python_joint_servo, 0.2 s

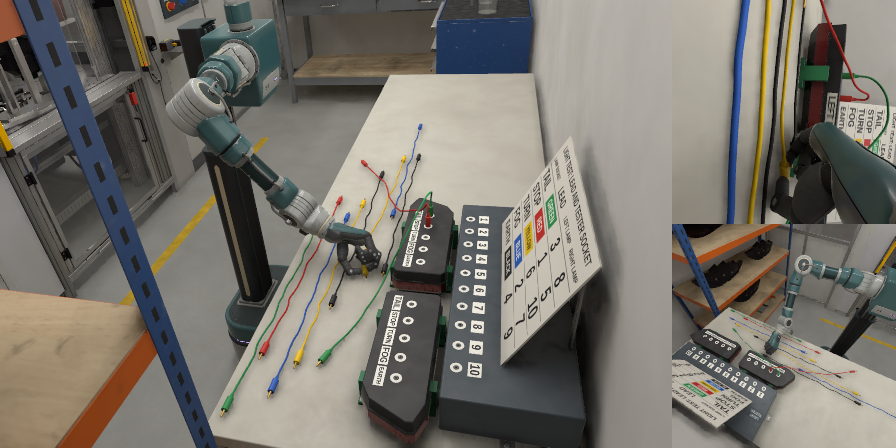R joints -60 106 8 93 136 24 -87, 516 -530 2, 45 -60 -66, 81 59 1, 4, tips 17 33 106, 18 60 107, 7 43 74, -10 40 66, -21 39 60. Torso joints 716. Base. Camera 775 -1452 788, -27 79 -55, 96 27 -10
arm.servo_j([-1.050, 1.844, 0.147, 1.627, 2.373, 0.426, -1.526])
arm.gripper.move(0.004)
arm.move_thumb(0.017, 0.033, 0.106)
arm.move_index(0.018, 0.060, 0.107)
arm.move_middle(0.007, 0.043, 0.074)
arm.move_ring(-0.010, 0.040, 0.066)
arm.move_little(-0.021, 0.039, 0.060)
torso.move(0.716)
base.move(0.000, 0.000, 0.000)

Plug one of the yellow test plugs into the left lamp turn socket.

arm.servo_j([-1.059, 1.843, 0.150, 1.622, 2.368, 0.423, -1.521])
arm.gripper.move(0.000)
arm.move_thumb(0.019, 0.041, 0.102)
arm.move_index(0.020, 0.051, 0.103)
arm.move_middle(0.007, 0.043, 0.071)
arm.move_ring(-0.010, 0.040, 0.063)
arm.move_little(-0.021, 0.039, 0.058)
base.move(0.000, 0.000, -0.001)
